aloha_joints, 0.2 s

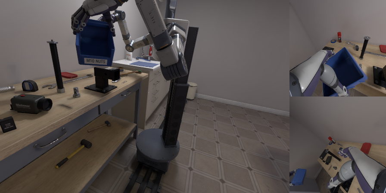R joints 58 42 -21 120 -102 75 -84, 508 -91 1326, -1 94 -34, 98 -6 -21, 96, tips 15 -12 123, 21 106 124, 4 106 125, -13 107 122, -28 104 102. L joints 25 60 31 101 78 -100 25, 468 492 1241, 17 -47 -87, -97 -22 -7, 96, tips 15 21 119, 21 -112 120, 4 -110 125, -13 -110 120, -28 -98 106. Torso joints 772. Base. Camera 354 1063 1229, -15 -91 -39, -99 13 8
[0.434, 1.050, 0.543, 1.758, 1.363, -1.752, 0.437, 1.00, 0.015, 0.021, 0.119, 0.021, -0.112, 0.120, 0.004, -0.110, 0.125, -0.013, -0.110, 0.120, -0.028, -0.098, 0.106, 1.014, 0.730, -0.361, 2.102, -1.780, 1.312, -1.464, 1.00, 0.015, -0.012, 0.123, 0.021, 0.106, 0.124, 0.004, 0.106, 0.125, -0.013, 0.107, 0.122, -0.028, 0.104, 0.102, 0.772, 0.000, 0.000, 0.000]

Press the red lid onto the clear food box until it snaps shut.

[0.437, 1.054, 0.539, 1.762, 1.364, -1.754, 0.441, 1.00, 0.011, 0.000, 0.124, 0.020, -0.095, 0.125, 0.006, -0.093, 0.126, -0.011, -0.097, 0.123, -0.029, -0.102, 0.104, 1.010, 0.734, -0.357, 2.105, -1.778, 1.310, -1.463, 1.00, 0.015, -0.012, 0.123, 0.021, 0.106, 0.124, 0.004, 0.106, 0.125, -0.013, 0.107, 0.122, -0.028, 0.104, 0.102, 0.772, 0.011, 0.018, 0.105]
